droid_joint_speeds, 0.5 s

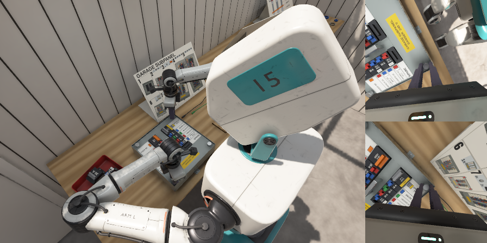R joints 90 22 -96 74 -88 84 -167, 545 -119 88, 0 0 -100, 62 -78 0, 20. L joints 92 39 -99 136 -95 83 167, 288 125 86, 0 0 -100, -94 33 0, 20. Torso joints 354. Base. Camera 18 335 946, 42 -43 -80, -72 -69 -1

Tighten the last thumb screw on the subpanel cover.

[0.00, 0.00, 0.00, 0.00, 0.00, 0.00, 0.88, 0.92, 0.00, 0.00, 0.00, 0.00, 0.00, 0.00, -0.89, 0.92, 0.000, 0.000, 0.000, 0.000]
